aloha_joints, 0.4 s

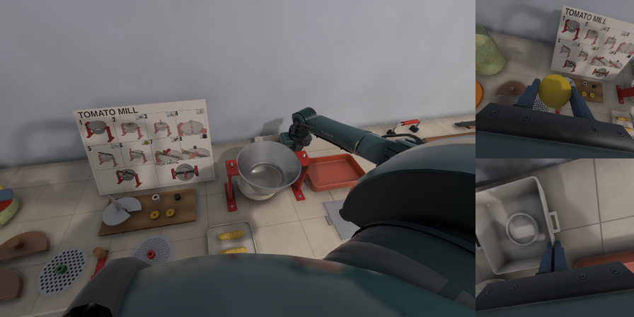R joints 33 55 -41 67 -120 66 21, 497 -500 34, 20 -7 -98, -32 -95 0, 3. L joints 31 66 -22 124 -118 67 21, 493 276 305, 66 -26 -71, -37 -93 0, 56. Torso joints 446. Base. Head -29 47. Camera 99 -39 613, 60 -33 -73, -48 -87 0
[0.533, 1.148, -0.392, 2.163, -2.062, 1.176, 0.372, 0.51, 0.575, 0.964, -0.710, 1.174, -2.102, 1.155, 0.375, 0.02, 0.446, 0.000, 0.000, 0.000, -0.506, 0.819]

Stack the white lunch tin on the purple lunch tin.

[0.531, 1.149, -0.391, 2.163, -2.061, 1.174, 0.372, 0.49, 0.565, 1.145, -0.648, 1.363, -1.992, 1.266, 0.397, 0.00, 0.446, 0.000, 0.000, 0.000, -0.505, 0.819]
